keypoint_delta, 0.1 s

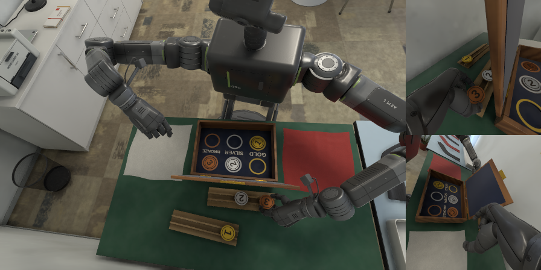R -206 583 314, 0 100 0, 80 0 -60, 39, tips 15 9 124, 15 84 125, 6 44 74, -10 40 66, -21 39 60. L 142 802 107, -38 82 44, 75 0 66, 27, tips 15 -18 124, 16 -76 125, 6 -44 66, -10 -40 58, -21 -41 53. Base. Camera 835, -10 89 43, 99 11 0

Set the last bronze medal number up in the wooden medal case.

R500500500496500503504500498t500500500m500500500r500500500l501500499 L514478483489500490512500509t501482496i502518496m500500497r500499498l500499498 B500500500
